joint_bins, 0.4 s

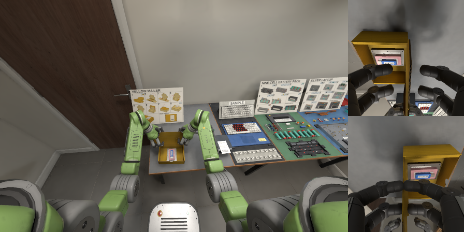R joints -6 -8 52 63 158 130 -33, 503 -45 124, 0 42 -91, -100 1 0, 0, tips 19 -10 130, 18 4 130, -18 9 125, -18 -11 126. L joints -2 -1 37 77 153 140 -42, 503 79 123, 1 -42 -91, 100 1 1, 38, tips 18 27 131, 18 -27 131, -18 -27 131, -18 27 130. Torso joints 788. Base. Camera 112 -1 812, 66 -1 -75, -1 -100 0

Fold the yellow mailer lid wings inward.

128 128 128 128 128 128 128 0 128 125 131 128 132 134 128 133 132 128 123 132 165 132 139 106 112 150 73 77 128 128 128 128 128 128 128 128 128 128 128 128 128 128 128 128
